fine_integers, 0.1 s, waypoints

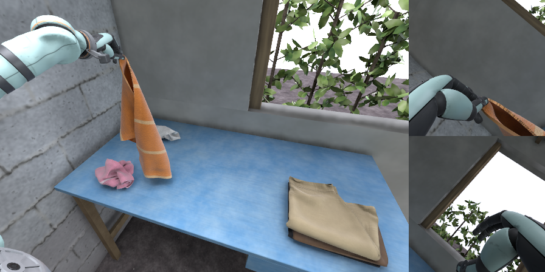R 537 -233 1227, 62 35 -70, 69 19 70, 47, tips 13 9 105, 18 69 105, 3 69 105. L 531 549 1357, 57 17 -80, -77 -23 -60, 0, tips 26 -47 99, 16 -46 106, 4 -31 98. Base. Head 26 34. Camera 85 39 1515, 73 36 -58, 43 -90 -1
53746,-23334,122690,15239,21452,9916,4677,1258,948,10450,1780,6872,10497,332,6899,10507,53143,54938,135740,-20691,15471,-5140,0,2594,-4748,9879,1645,-4571,10551,419,-3121,9849,0,0,0,4496,6005

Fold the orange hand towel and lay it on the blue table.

53763,-23293,122606,15280,21359,9968,4695,1218,910,10438,1778,6888,10476,335,6906,10504,52645,51367,134740,-20712,15065,-5091,0,1972,-7198,8038,1576,-1827,8876,420,-3208,9850,-6,14,1,4476,5979
